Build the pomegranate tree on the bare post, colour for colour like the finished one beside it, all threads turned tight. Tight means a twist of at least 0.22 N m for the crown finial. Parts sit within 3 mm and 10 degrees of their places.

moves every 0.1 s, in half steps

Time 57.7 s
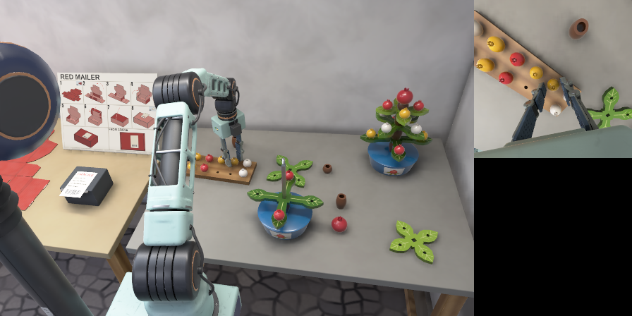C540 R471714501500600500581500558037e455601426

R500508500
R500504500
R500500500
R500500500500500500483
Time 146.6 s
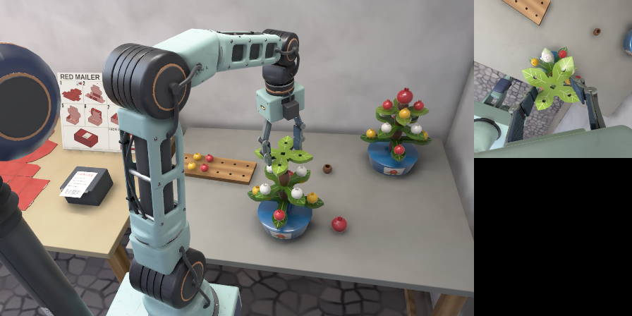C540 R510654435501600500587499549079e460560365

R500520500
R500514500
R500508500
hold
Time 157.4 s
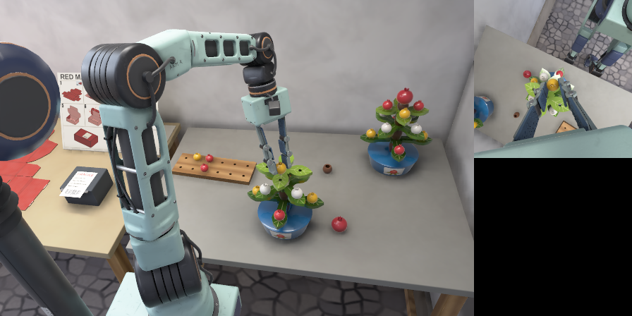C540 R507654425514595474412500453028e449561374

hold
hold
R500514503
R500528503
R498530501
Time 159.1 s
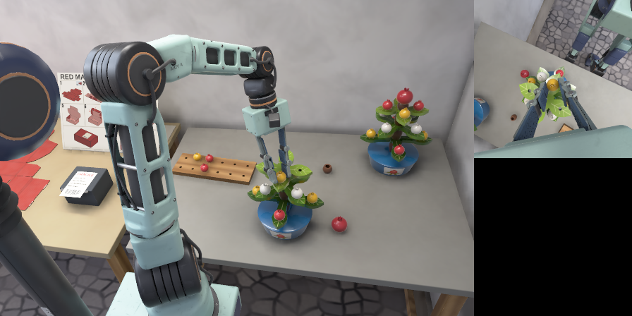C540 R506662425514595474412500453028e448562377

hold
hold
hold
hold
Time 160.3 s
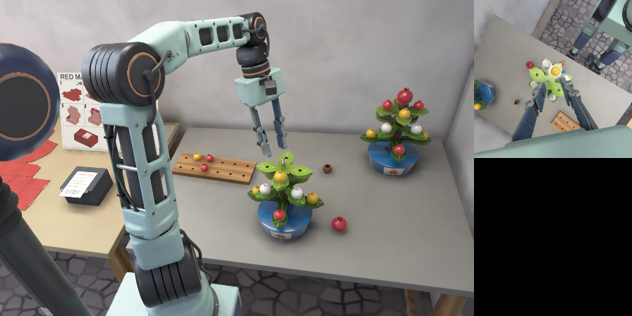C540 R504646436515596478417500444037e448562378

R472538596507472505500
R462548594507470505500
R454550590507468505500
R446550584507468505500
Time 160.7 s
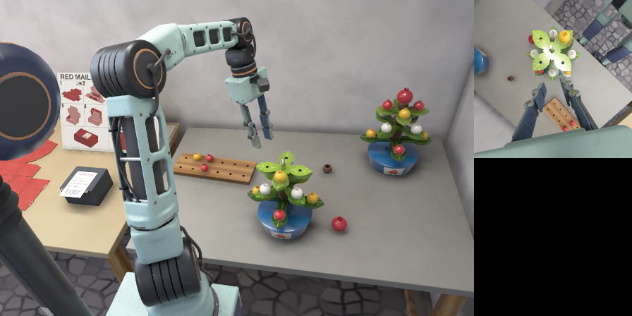C540 R496656456516598485432500427037e445568390

R440552581507468508500
R435552578507468508500
R433552572505468506500
R427552571505468506500
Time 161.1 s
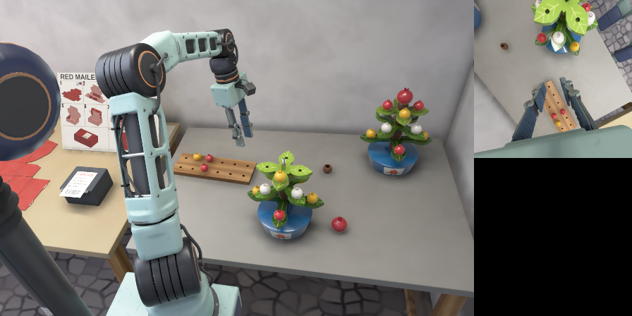C540 R482667473514599491451499413037e442573399

R428550570507470508500
R429548567505470509500
R426550567504470507500
R424550566504468507500
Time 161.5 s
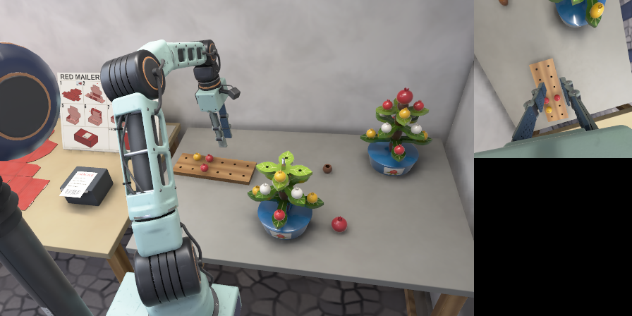C540 R466678487510599496472499404037e440581408

R422552565505468509500
R428550563502470509500
R426552564502470509500
R428554563502472509500
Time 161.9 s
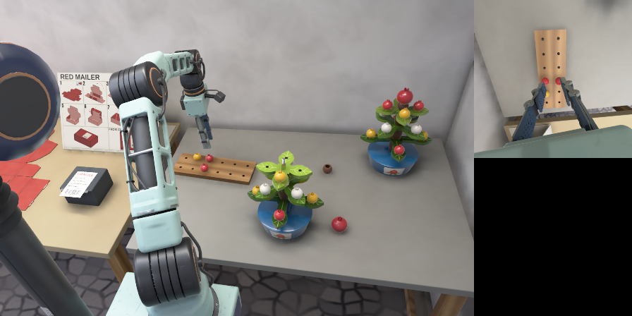C540 R450689501504600499496499400037e437592418

R434556558501476507500
R449552545501484504500
R465544530503490503500
R482530516
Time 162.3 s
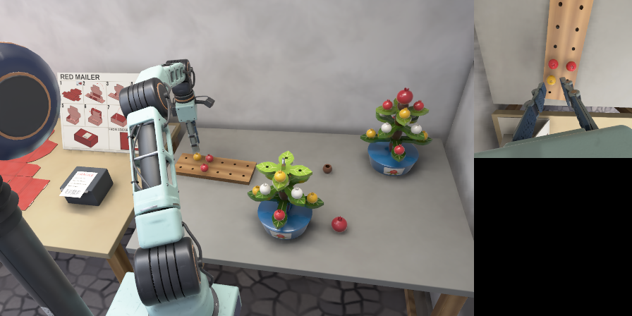C540 R438701511501600499509499400037e436605427

R495518507501498502500
hold
hold
hold
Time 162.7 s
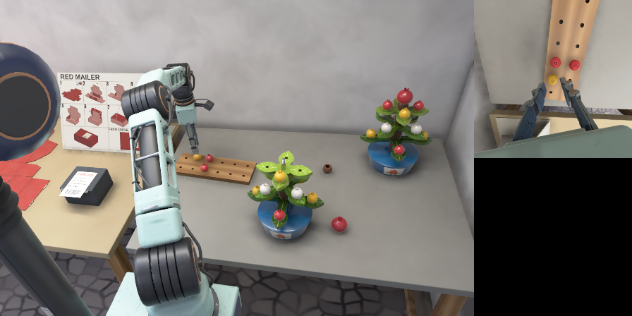C540 R437703512500600500510500401037e436606428

hold
hold
R500516500
R498534501
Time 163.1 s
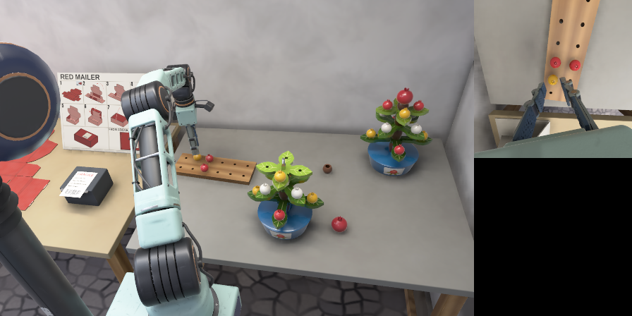C540 R437705512500600500510500401037e436607428

R498546501
R500546500
R500536500
R500522500
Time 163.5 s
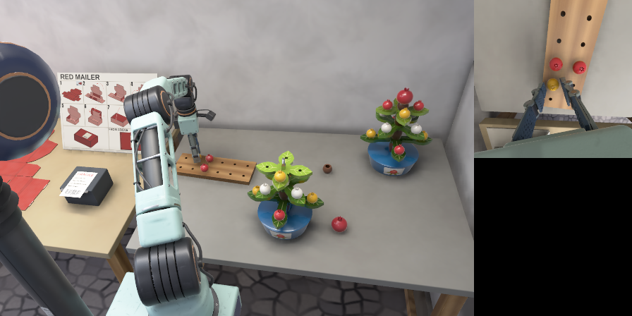C540 R437714512500600500510500401037e435611430

hold
hold
R500500500500500500483
hold
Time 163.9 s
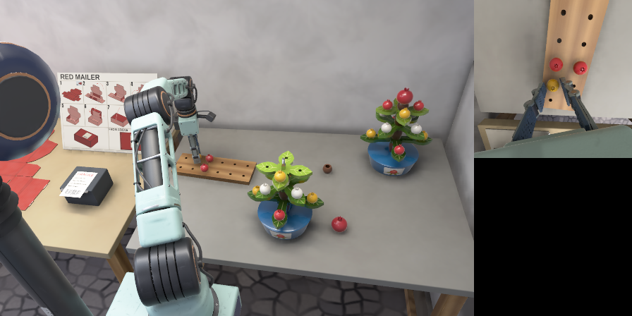C540 R437715512500600500510500401034e435611430

hold
hold
hold
hold
R500496500
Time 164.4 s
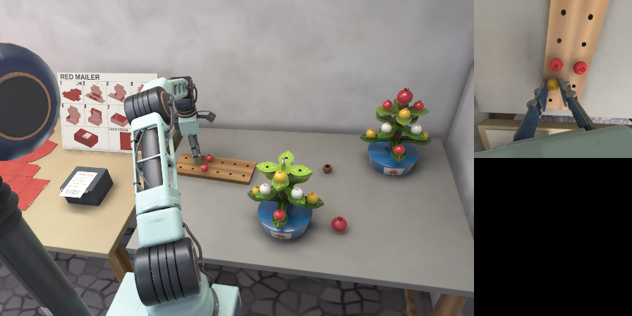C540 R437715512500600500510500401027e435611430

R500482500
R502466499
R508452491
R518446481
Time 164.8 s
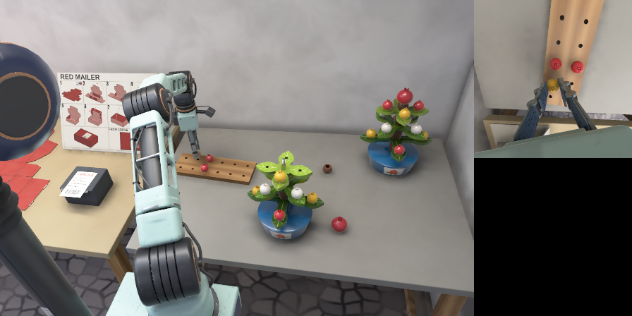C540 R438708511500600500510500401027e436607428

R538440464500496500500
R556440451500492500500
R566440442499490498500
R571444438497490500500
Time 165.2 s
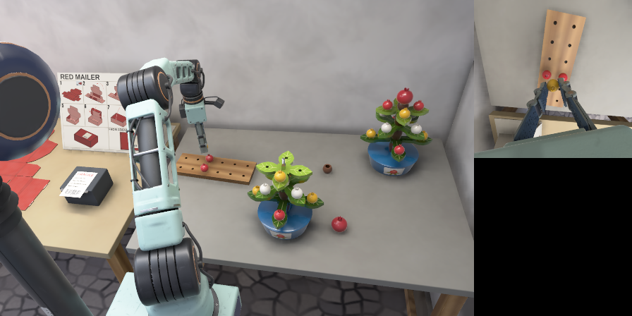C540 R447697504500600501514501401027e440592419

R570448437497488500500e523442451
R572448437497488500500
R571450438499488498500
R572450437499488498500
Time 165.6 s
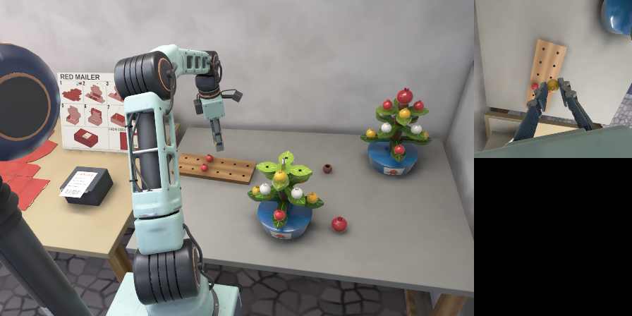C540 R462685490500600501523501403027e446580408

R572450437497490500500
R572448437497490500500
R571450436497488500500
R570450437499488498500
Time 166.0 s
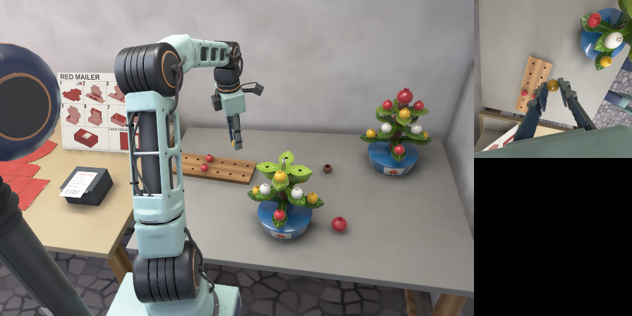C540 R479673475500600500532500405027e452571397

R572450437499488498500
R570450437500490500500
R571450438497490500500
R571450438497488500500
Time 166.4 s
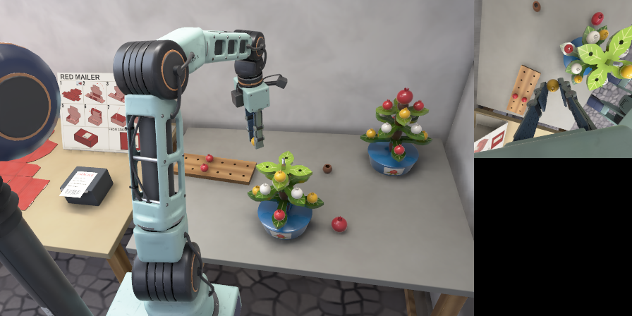C540 R495661461500600500540500408027e456566385

R569454440499488498500
R568460438500490500500
R559474446500494500500
R547488459
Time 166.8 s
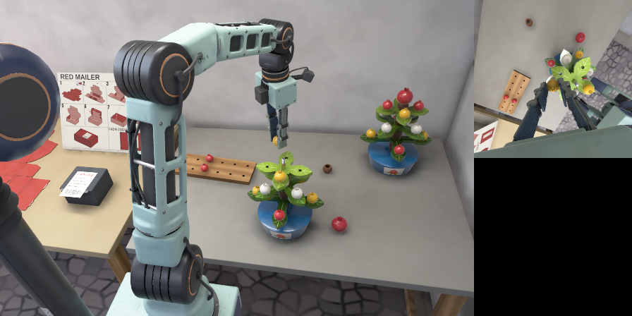C540 R509653448499600501546501411027e459563378

R526502478499498498500
R512510492
hold
hold
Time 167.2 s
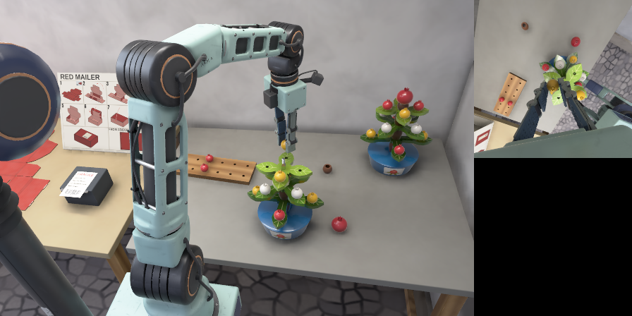C540 R513654446500600500547500412027e460563377

R500500500
hold
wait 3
R497516500
R497530500
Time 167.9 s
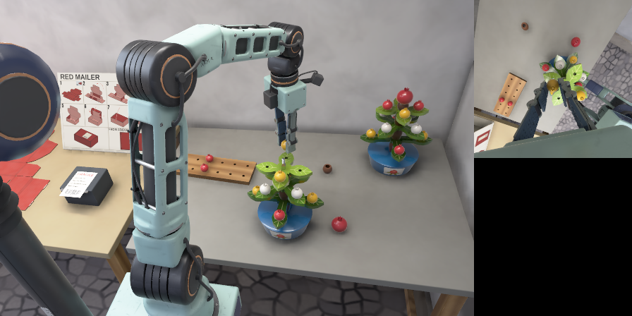C540 R513654446500600500547500412027e460563377

R497534500
R498528501
R500522500
R500516500
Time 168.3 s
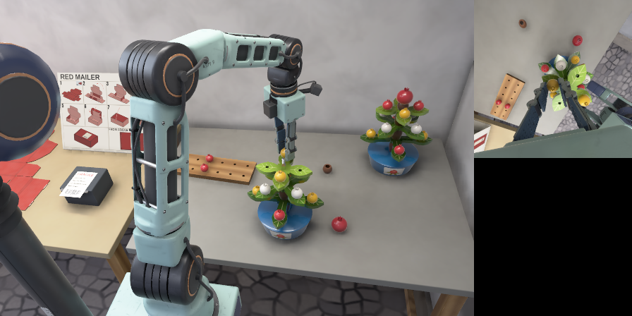C540 R513662446500600500547500412027e461564379

R500508500
R500502500
hold
hold
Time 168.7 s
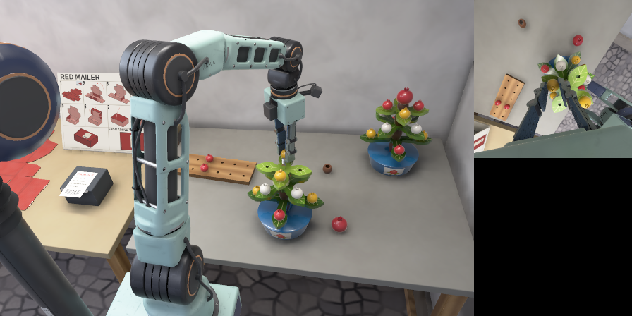C540 R513663446500600500547500412027e461564379

hold
R500502500500500500510
hold
hold
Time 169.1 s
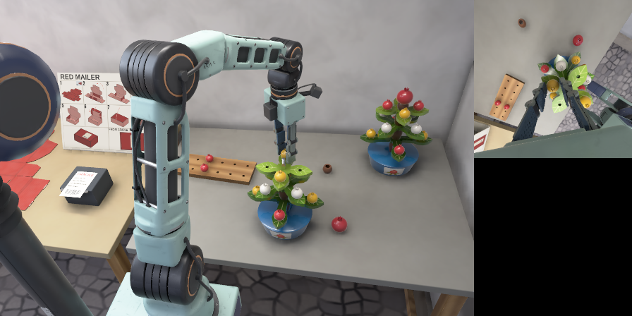C540 R513663445500600500547500412037e461564379

hold
R500492500
R500474500
R500450503
